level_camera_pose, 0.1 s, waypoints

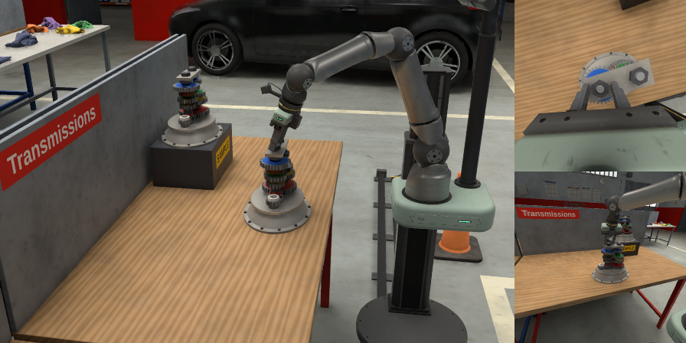R 45 614 1652, -31 94 14, 41 0 91, 41. Camera 863, -1 39 92, 100 2 0
R511654663469594514541500591041

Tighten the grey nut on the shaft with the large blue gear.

R511654663477597510541500591041
